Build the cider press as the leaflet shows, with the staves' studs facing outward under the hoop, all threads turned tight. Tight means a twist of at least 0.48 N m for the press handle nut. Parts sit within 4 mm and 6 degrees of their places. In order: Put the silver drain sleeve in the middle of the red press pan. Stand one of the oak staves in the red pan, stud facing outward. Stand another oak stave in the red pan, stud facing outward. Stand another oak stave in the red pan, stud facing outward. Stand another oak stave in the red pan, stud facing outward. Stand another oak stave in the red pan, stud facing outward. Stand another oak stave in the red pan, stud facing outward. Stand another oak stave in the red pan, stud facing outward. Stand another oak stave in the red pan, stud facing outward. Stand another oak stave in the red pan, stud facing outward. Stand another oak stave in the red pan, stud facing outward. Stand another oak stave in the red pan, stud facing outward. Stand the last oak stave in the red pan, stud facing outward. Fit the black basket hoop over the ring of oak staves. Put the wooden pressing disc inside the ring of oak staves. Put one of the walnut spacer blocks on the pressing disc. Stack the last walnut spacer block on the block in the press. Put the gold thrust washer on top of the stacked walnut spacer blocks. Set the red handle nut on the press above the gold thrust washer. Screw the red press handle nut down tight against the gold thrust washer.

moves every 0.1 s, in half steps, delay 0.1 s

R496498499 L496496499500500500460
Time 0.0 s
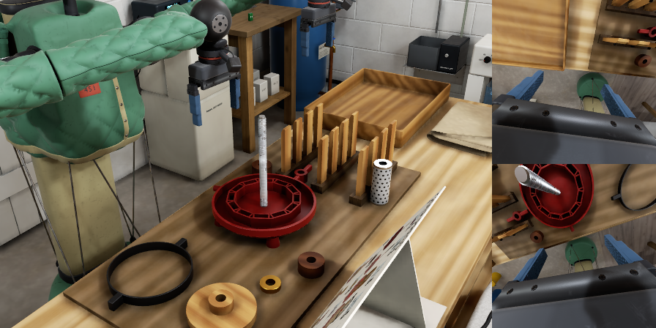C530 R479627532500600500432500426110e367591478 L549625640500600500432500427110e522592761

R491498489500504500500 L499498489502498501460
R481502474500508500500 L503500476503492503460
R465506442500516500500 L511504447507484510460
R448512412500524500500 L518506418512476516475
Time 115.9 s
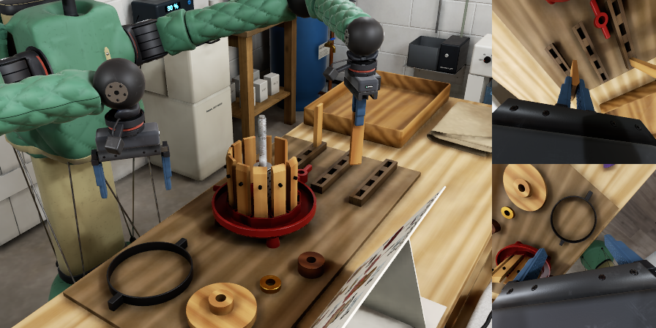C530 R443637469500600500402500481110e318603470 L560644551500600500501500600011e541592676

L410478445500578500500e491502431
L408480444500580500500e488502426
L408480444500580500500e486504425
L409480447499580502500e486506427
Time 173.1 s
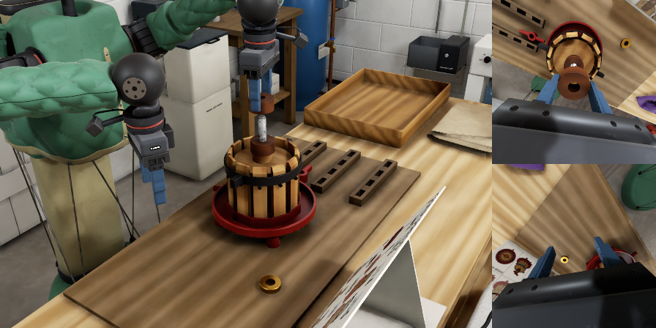C530 R453632461500600500459500591074e327588473 L504616520500600501461501408054e519558647

hold
hold
hold
hold
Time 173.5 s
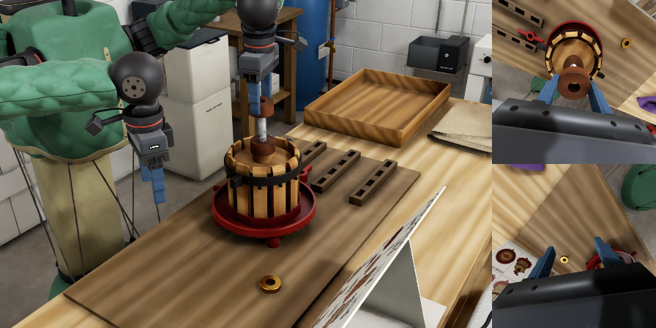C530 R453632462500600500459500591074e327588473 L504617519500600500461500408054e518558646

L501498504
L500498506
L502498507
hold
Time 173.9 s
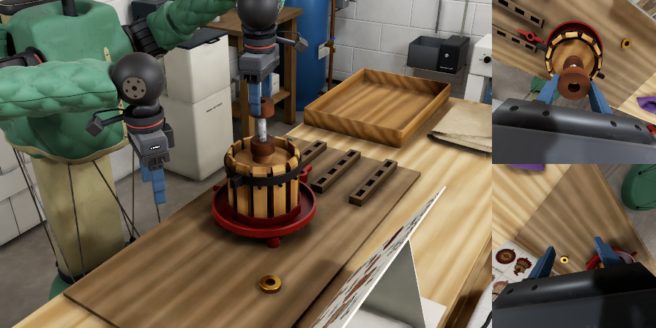C530 R453632462500600500459500591074e327588473 L504618520500600500461500408054e518558646

hold
hold
L499498504
L497502503
L499506504
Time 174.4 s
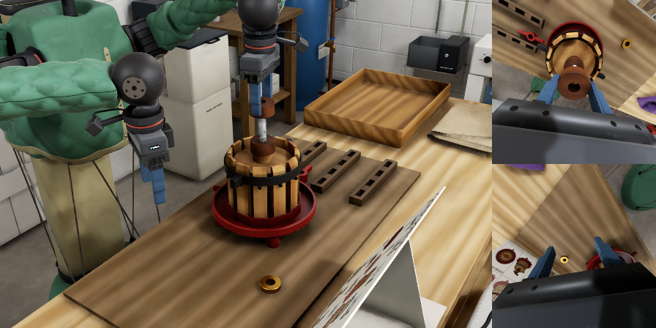C530 R453632462500600500459500591074e327588473 L504618520500600500461500408054e519558647

L499508504
L499508504
L499510504
L501506504
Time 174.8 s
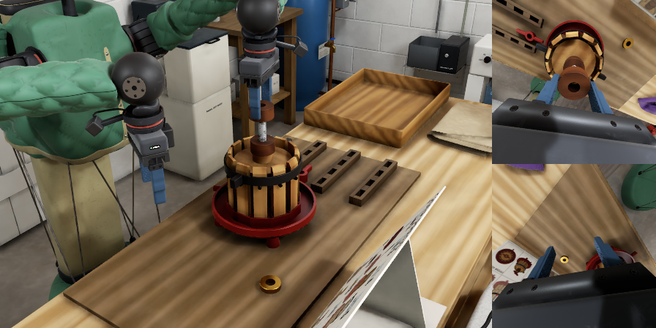C530 R453632462500600500459500591074e327588473 L504620520500600500461500408054e519559647

hold
hold
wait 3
L498496501
hold
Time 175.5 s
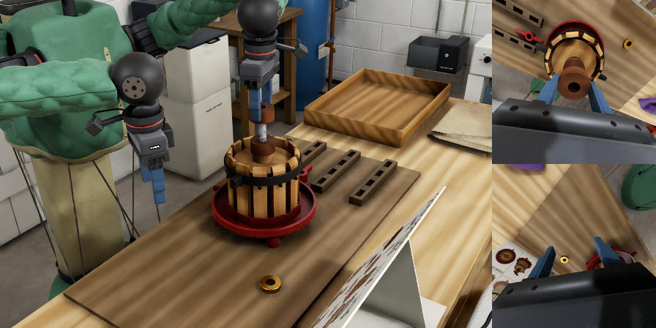C530 R453632462500600500459500591074e327588473 L504621520500600500461500408054e519559646

hold
hold
L499504504
L499514504
L499526504
